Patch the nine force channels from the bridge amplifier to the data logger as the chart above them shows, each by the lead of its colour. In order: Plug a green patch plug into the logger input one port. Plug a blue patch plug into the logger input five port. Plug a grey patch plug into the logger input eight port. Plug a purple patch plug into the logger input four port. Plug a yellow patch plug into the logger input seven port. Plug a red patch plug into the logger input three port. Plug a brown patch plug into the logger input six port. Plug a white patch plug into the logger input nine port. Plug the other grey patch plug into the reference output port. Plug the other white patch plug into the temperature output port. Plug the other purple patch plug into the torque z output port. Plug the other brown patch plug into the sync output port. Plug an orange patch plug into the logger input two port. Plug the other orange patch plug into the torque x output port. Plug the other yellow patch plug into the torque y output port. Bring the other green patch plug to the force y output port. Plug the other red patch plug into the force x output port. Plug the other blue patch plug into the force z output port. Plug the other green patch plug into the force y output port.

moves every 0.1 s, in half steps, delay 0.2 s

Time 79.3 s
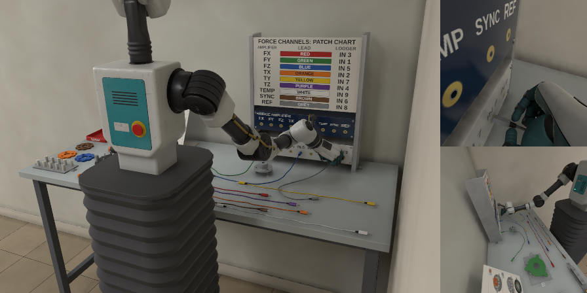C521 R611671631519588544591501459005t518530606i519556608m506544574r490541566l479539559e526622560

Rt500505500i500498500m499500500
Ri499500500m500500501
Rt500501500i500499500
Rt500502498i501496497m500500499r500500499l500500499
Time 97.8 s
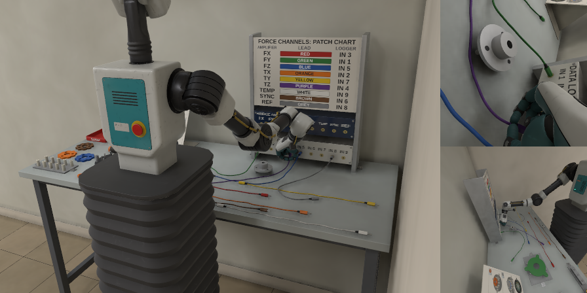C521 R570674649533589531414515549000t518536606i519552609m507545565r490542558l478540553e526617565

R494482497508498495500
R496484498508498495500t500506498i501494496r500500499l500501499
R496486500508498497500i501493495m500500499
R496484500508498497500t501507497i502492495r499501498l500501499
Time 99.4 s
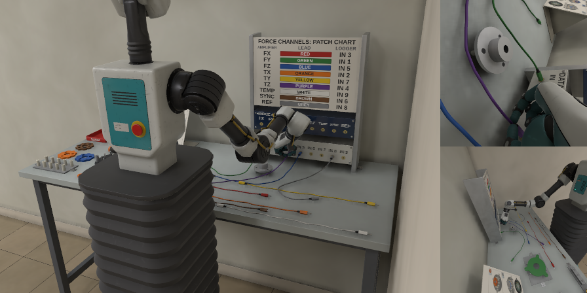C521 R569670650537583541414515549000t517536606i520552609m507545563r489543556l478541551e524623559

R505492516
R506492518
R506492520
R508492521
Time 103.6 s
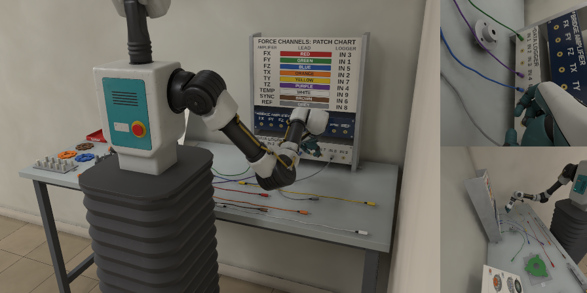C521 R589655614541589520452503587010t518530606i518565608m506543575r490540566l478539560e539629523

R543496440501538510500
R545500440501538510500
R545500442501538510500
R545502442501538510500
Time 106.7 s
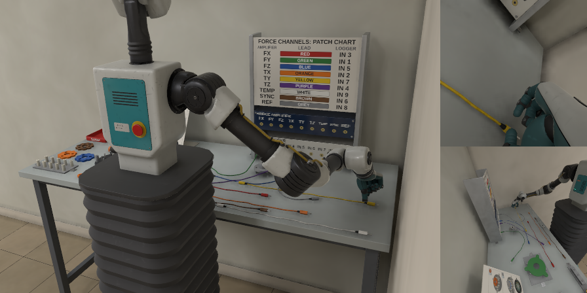C521 R627679564519598490548500587010t518530606i518565608m506543575r490540566l478539560e549616494

R496516502
R498506500
hold
hold
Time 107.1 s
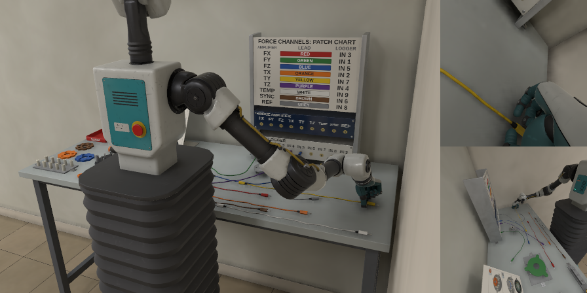C521 R626684564519598490548500588010t518530606i518565608m506543575r490540566l478539560e547619496

Rt500505500i500495500
hold
hold
Ri500496501
R498498500t500501500i500496501
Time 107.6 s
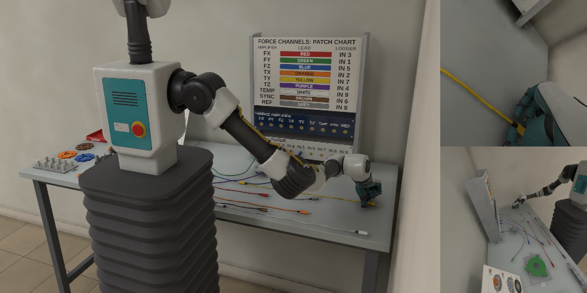C521 R626684564519598490548500588004t518533606i518561607m506543575r490540566l478539560e547620496

Rt500501500i500496501
Rt500502500i501495500
Rt500503500i501495500
Rt500503500i501495500
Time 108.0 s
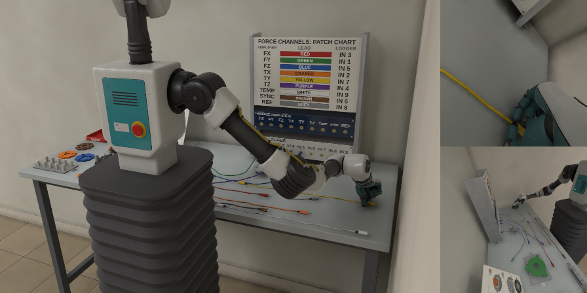C521 R626684564519598490548500588000t518535606i518557608m506543575r490540566l478539560e547620496

Rt500499499i500499500
Rt500504498i500496498m500500498r500500499l501500499
Rt501507496i501493496m500500497r500500497l501500497
Rt501509496i501492496m500500497
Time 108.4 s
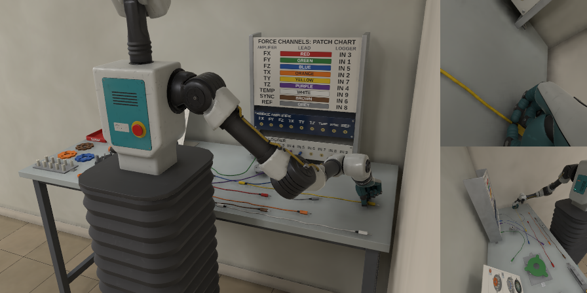C521 R626684564519598490548500588000t517536607i519554608m506543574r490540566l478539560e547620496

Rt501508496m500500497r500500497l501500497
Rm500500497r500500497l501500497
Rm500500497
Rm500500497r500500497l500500498
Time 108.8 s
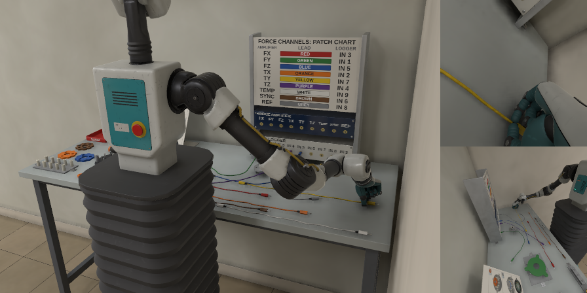C521 R626684564519598490548500588000t518538606i519553608m506543571r490540563l479539557e547620496

R498498498m500500497l500500498
R496488500m500500497r500501497l500501498
R494476505
R489458515498494498500t501506497m500500497r500501498l500501499
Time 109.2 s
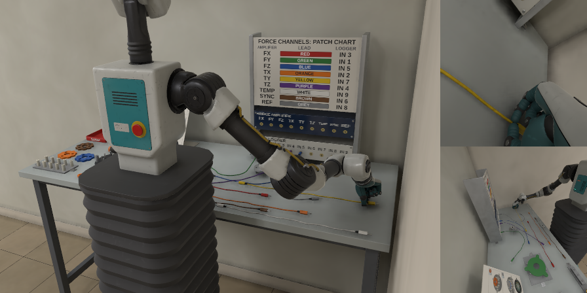C521 R626684564519598490548500588000t518538606i519553608m506543567r490540559l479539554e547620496

R484450524498488496500t501504499i501495498m500501498l500501499
R477452536495478494500t501503499i501496498r500502499
R472460543491470493500m500501500l500501500
R470466547489462491500m500500501r500501501
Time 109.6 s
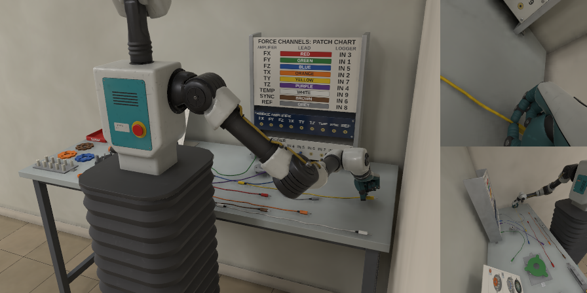C521 R625678566520597490545500589000t518537606i519553608m506544564r490541557l479540552e548617494

R470472547489460491500t500504498
R472480545491460493500
R472482545491462493500
R472486541491462491500
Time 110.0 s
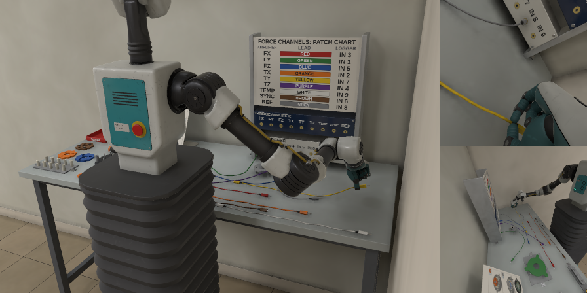C521 R620672574528595489524504597000t518537606i519553609m506544564r490543557l478541552e549618497

R472486543491460491500
R472488541491460491500
R474488543489462491500
R474492543489462489500i501495497m500500501
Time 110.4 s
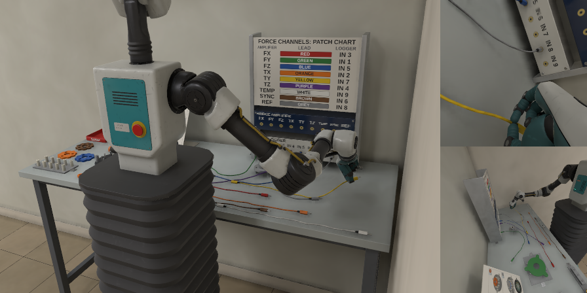C521 R615669584537593492495510599000t517537606i519553609m506544564r490543558l478541552e547621505

R474490545489460489500i501496497
R474492543491460491500l500500501
R474490543491462491500
R474490543491462491500
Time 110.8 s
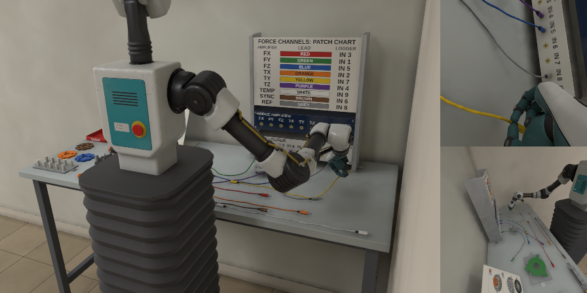C521 R611668592544590496473518595000t517537606i519553608m506544565r490543558l478541552e546623512

R474490545489462491500
R474490547489462491500
R474490549489462491500
R476490548491460491500
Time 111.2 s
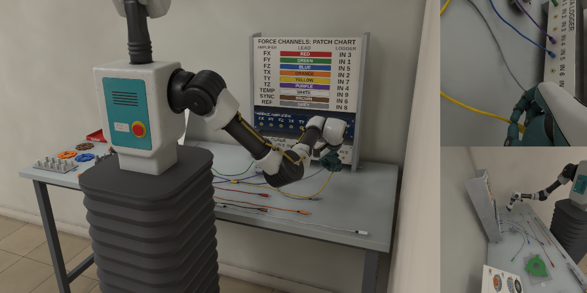C521 R606667600550587503451526583000t517537606i520553608m506544565r490543558l478541553e543625522

R477490552491460489500
R477492556491462489500
R478494562489464491500
R484502570491468491500
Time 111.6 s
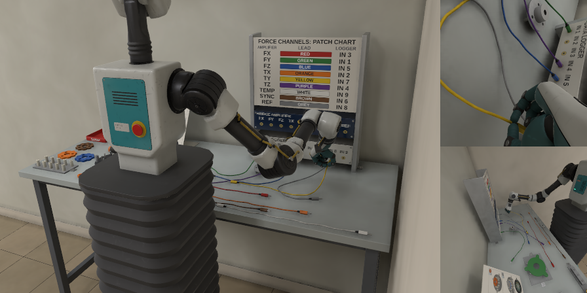C521 R602666611554584511433535565000t517537606i520553608m506544565r490543558l478541553e540625535

R491510575493472493500
R496526563496484496500t501505498i500495497
R500534544498494498500i501494497m500500499r499500499l501500499
R502534524t501506497i501493496m500501498
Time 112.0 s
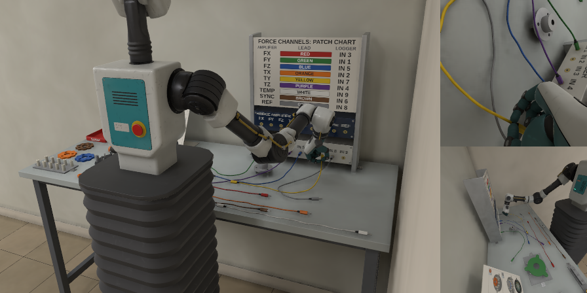C521 R600667625555581519422543546000t517537606i520553608m506544565r490543558l478541553e537619552

R503524512t501507497r500500498
Rt501508496i501492495l500500499
Rt501505498i501494497m500500499r500501499
R496496498t501503499i501496498
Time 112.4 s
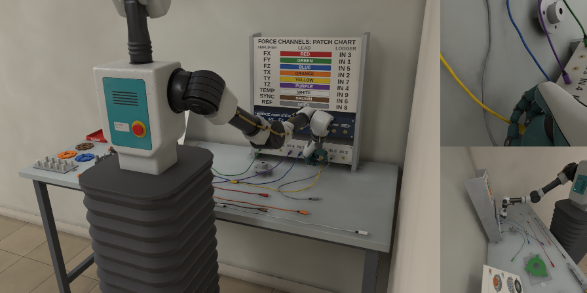C521 R600673631555581519421544543000t517537606i519553608m506545564r490542557l479541552e536612562

Rm500499501r500500501l500500501
hold
Rt500504498m500500502l501500501
hold
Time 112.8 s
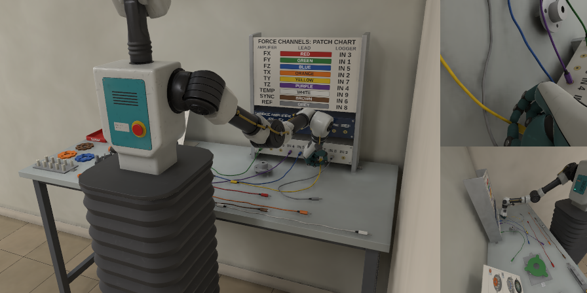C521 R600674632555581519421544544000t517537606i520553609m506545563r490543556l478541551e536612562

R496496496
hold
hold
hold
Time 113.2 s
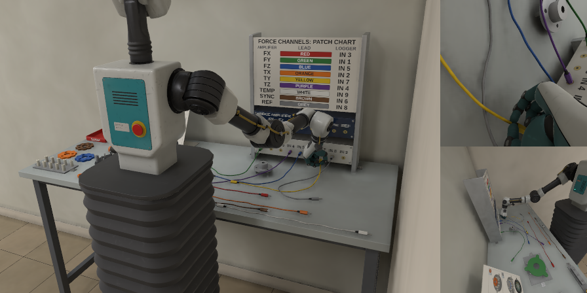C521 R600674631555581519421544544000t517537606i520553609m506545565r490543557l479541552e536612562

R501494506504506498500
R503490512506512497500
R501492514506512497500
R501494510
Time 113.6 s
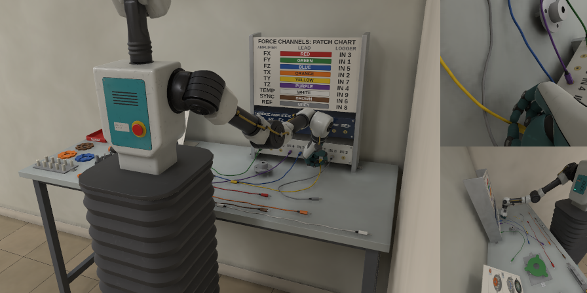C521 R601674632556581519422544545000t517537606i520553609m506545565r490543557l479541552e536612562

R501496508
R505492506
R503492506i500495497r500500501
R503490506t500505497i500494496m500500499r499500500
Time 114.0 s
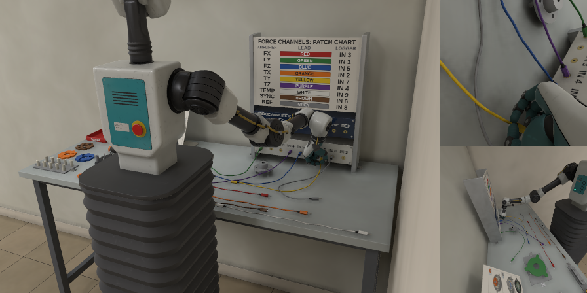C521 R601674634558580518425543550000t517537606i520553609m506545565r490543557l479541552e536610564

R496486504504496498500t501506497r500500499l500500499
R488482499508492495500t501505498
R486478499509490493500t501506497m500500499
R488478501509490493500t501507497i502493495
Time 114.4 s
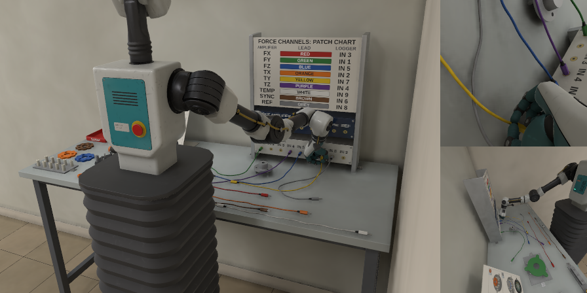C521 R602673635558580519424543549000t517537606i519553609m506545564r490543557l479541552e536609564

R490480503509490493500t501508496i502492495m500500499
R492482505509490493500t501509496i502491494r499501499
hold
R498494504t500508496i499492495
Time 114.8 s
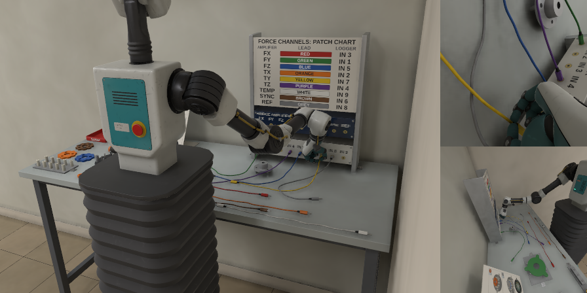C521 R600670635560575528423544547000t518537606i521553609m507545563r490543557l478541551e534617558

Rt500509496
R498496504
Ri502491494
hold
